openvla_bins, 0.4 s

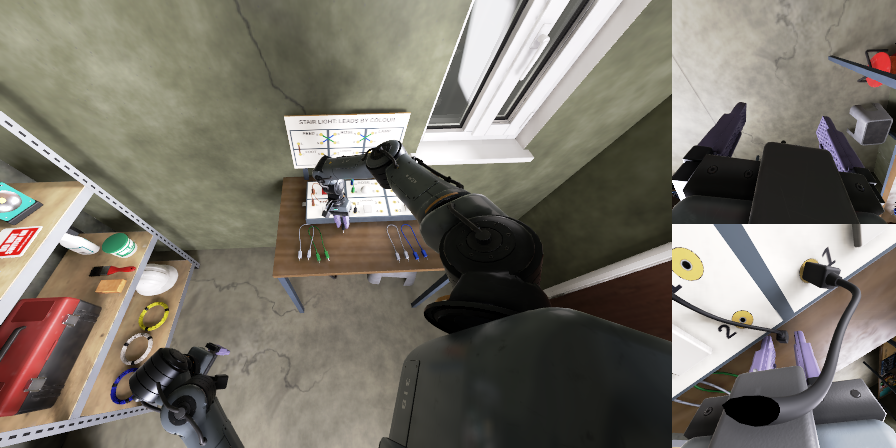R 30 1 988, 19 72 67, 92 9 -37, 28. L -332 396 599, 0 54 84, 36 -78 51, 94. Base. Head -69 57. Camera 1668, 0 -54 -84

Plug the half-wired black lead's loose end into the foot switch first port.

128 130 130 128 128 128 0 128 128 128 128 128 128 255 128 128 128 128 128
